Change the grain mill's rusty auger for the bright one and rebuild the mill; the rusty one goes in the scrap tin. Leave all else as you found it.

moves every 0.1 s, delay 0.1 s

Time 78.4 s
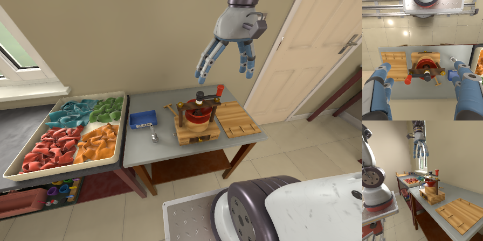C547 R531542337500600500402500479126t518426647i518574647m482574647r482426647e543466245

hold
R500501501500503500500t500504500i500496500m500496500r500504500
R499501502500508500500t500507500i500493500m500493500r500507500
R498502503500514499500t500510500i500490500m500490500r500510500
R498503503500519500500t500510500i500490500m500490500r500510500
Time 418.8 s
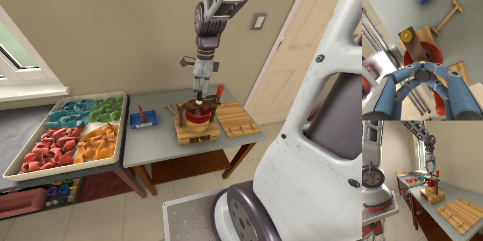C547 R520576362500600500533500595005t519490645i518511645m482512646r482489646e537469282

R500500499500558499500
R500500499500558499500
R500500500500558500500
R500500499500558500500
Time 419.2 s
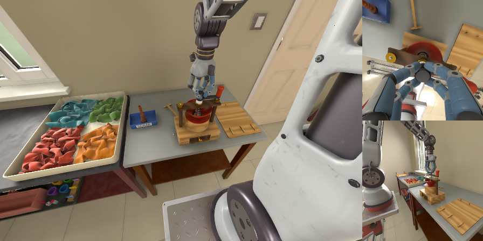C547 R520576362500600500592500540005t519490645i518511645m482512646r482489646e537469282

R500500499500558500500
R500500499500558500500
R500500499500559500500
R500500499500558499500
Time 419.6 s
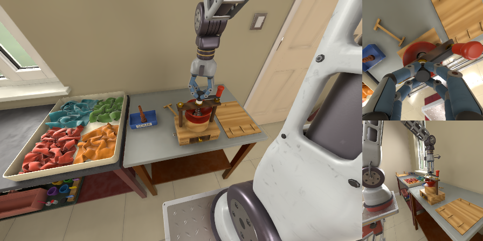C547 R520577362499600500586500449005t519490645i518511645m482512646r482489646e537469281

R500500499500555499500
R500500499500548500500
R500500499500530500500
hold
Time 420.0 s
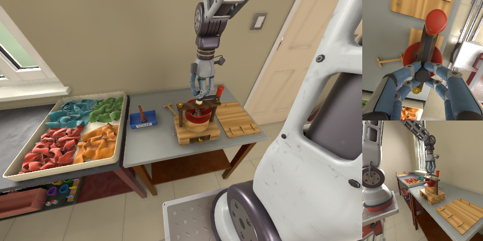C547 R520577362500600500537500407005t519490645i518511645m482512646r482488646e537469281

hold
hold
R500500500500499500500t499504498i500493497m500493497r500508497
R500500500500498500500t500501500i500499500m500499500r500501500
R500500500500496500500t500499500i500501500m500501500r500499500
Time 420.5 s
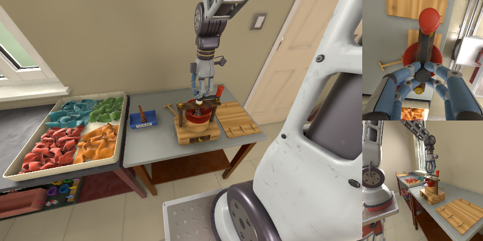C547 R520577362500600500536500407006t519489646i518511645m482512646r482488646e537469281

R500500500500494500500
R500500500500489500500t500499500i500500499m500501500
R500500500500481500500t500499500i500501500m500501500r500500499
R500500500500466500500t499494500i500505500m500505500r500496500
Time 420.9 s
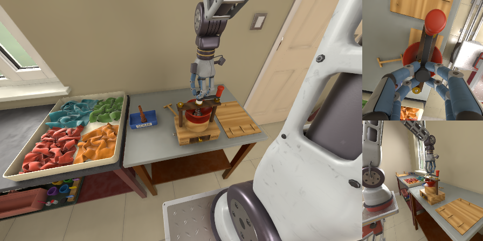C547 R520576362500600500547500412009t520488646i518513645m482513646r482486646e537469281

R500500500500451500500t499491500i500508500m500508500r500493500
R500500500500444500500t499491500i500508500m500509500r500493500
R500500500500442500500t499496501i500504501m500504501r500496501
R500500500500442500500i500501501
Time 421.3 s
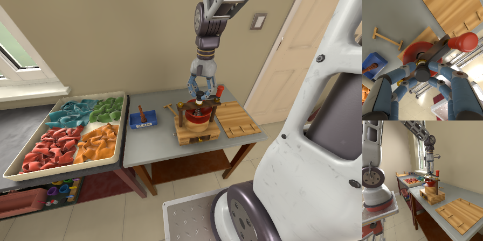C547 R520576362500600500596500472027t519478646i518521646m482522646r482479646e537469281

R500500500500442500500t500501501i500499501r500501501
R500500500499442500500t500501500m500499500r500501500
R500500500499442500500
R500500500500442500500
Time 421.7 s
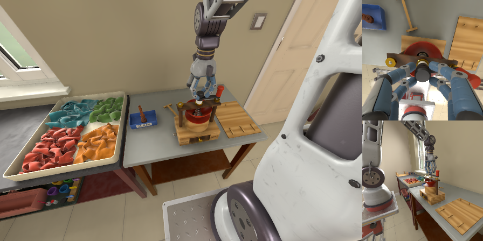C547 R520577362500600500585500553025t518479647i518521647m482521647r482479647e537469282

R500500500500442500500
R500500500500442500500
R500500500499442500500
R500500500499442500500
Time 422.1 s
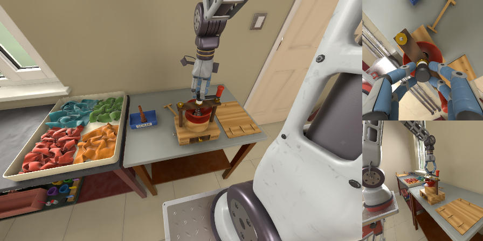C547 R520576362500600500518500598025t518480647i518520647m482521647r482480647e537469281

R500500500500442500500
R500500500500442501500
R500500500500442501500
R500500500499442500500
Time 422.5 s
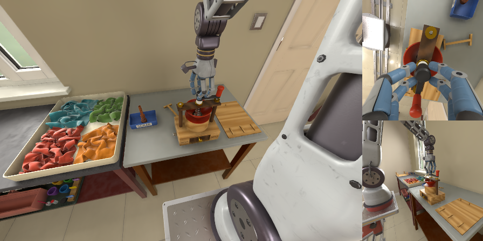C547 R520577362500600500447500585025t518480647i518520647m482521647r482480647e537469281

R500499499500442500500
R500500500500443500500
R500500500500443500500
R500500501500442500500
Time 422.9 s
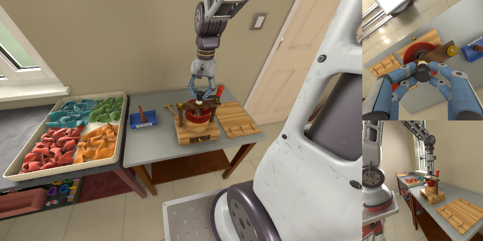C547 R520576362500600500402500519025t518480647i518520647m482521647r482480647e537469281

R500500500500442500500
R500500500500442500500
R500500500500442500500
R500500500500442500500
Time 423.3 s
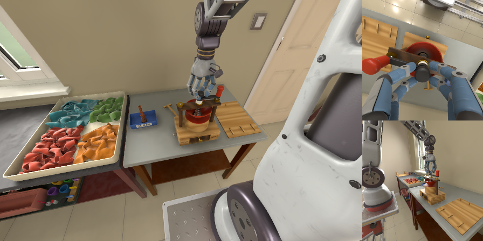C547 R520576362500600500427500432025t518480647i518520647m482521647r482480647e537469281

R500500500500443500500
R500500500500446500500
R500500500500453500500
R500500500500472500500
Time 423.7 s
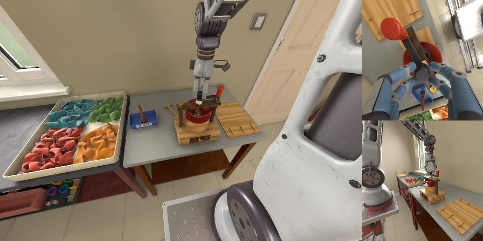C547 R520576362500600500487500401025t518480647i518520647m482521647r482480647e537469281

R500500500500489500500
hold
hold
R500500500500503500500t500502500i500498500m500498500r500502500
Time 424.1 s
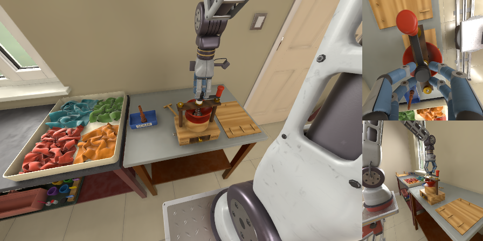C547 R520576362500600500504500400025t518480647i518520647m482521647r482480647e537469281

R500500500500505500500t500505500i500495500m500495500r500506500
R500500500500511500500i500495500m500495500
R500500500500519500500t500505500i500495500m500495500r500506500
R500500500500534500500t500505500i500495500m500495500r500501500
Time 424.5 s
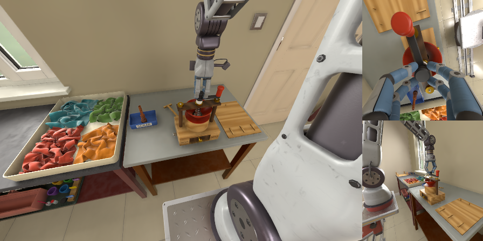C547 R520576362500600500488500401015t518484647i518516647m482516647r482485647e537469281

R500500500500548500500t500505500i500495500m500495500
R500500500500556499500t500499500i500500499m500497500
R500500500500558500500t500505498i500494498m500493497r500509497
R500500500500558500500t500509496i500488495m500487494r500516494
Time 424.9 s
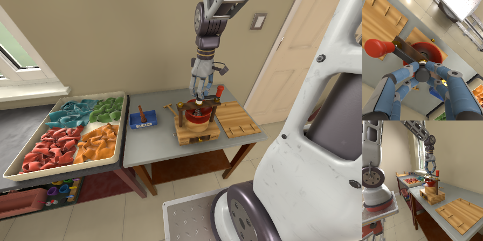C547 R520576362500600500424500435012t518485647i518513646m482515647r482485647e537469281

R500500500500558500500t500513494i500484493m500482492r500518492
R500500500500558500500i500485493
R500500500500558500500t500508496i500487494m500486494r500514494
R500499500500558500500t499505498i500491496m500490496r500511496
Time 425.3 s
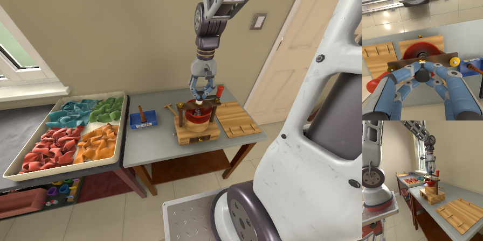C547 R520577362500600500400500503005t519489645i518511646m482512646r482488646e537469281

R500499500500558500500
R500500500500558500500t499506498i500490496m500489496
R500500500500558500500t499506498i500491496m500490496
R500500499500558500500i500490496m500489495r500512495
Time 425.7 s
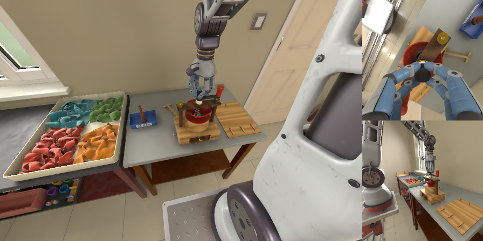C547 R520577362500600500435500576006t519489646i518511646m482512646r482488646e537469282

R500500499500559500500
R500500500500559500500
R500500500500558499500t500507497i500489495m500488495r500512495
R500500500500558499500t500508496i500487494m500486494r500514494
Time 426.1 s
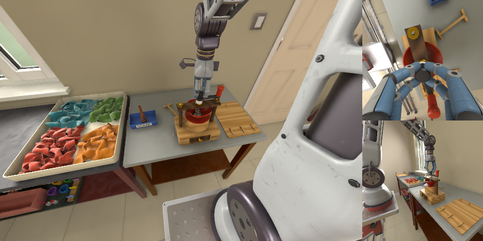C547 R520577362500600500523500597006t519489646i518511646m482513646r482488646e537469282

R500500499500558500500t500507497i500489495m500488495r500512495
R500500499501558500500t499505498i500491496m500490496r500511496
R500500499501558500500t499505498i500490496m500489496r500512495
R500500499500558500500t499507497i500488495m500487495r500513494
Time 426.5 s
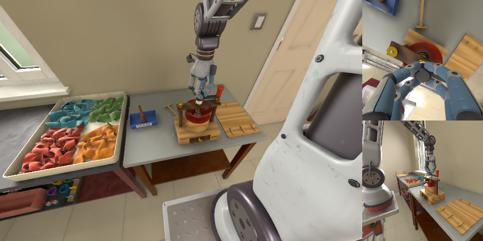C547 R520577362500600500582500557006t519490645i518511646m482513646r482488646e537469282

R500500499500558500500i500486494m500485494r500515494
R500500499500558500500t499508496i500485493m500485493r500515493
R500500499500558500500
R500500499500558500500
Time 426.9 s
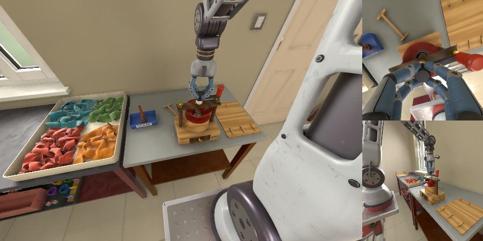C547 R520577362500600500598500478005t519490645i518511645m482512646r482488646e537469281

R500499499500558500500i500486494
R500499499500555500500
R500500499500548500500
R500500500500530500500
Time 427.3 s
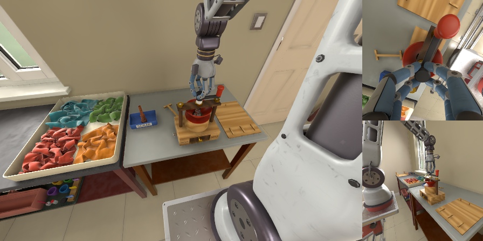C547 R520577362500600500552500415005t519489645i518511645m482512646r482488646e537469281

hold
Rt499507497i500489495m500488495r500513494
Rt499505498i500491497m500491497r500511496
Rr500510496
Rt499502499i500495498m500495498r500506497
R500500500500498500500t499495500i500503499m500502499r500498499
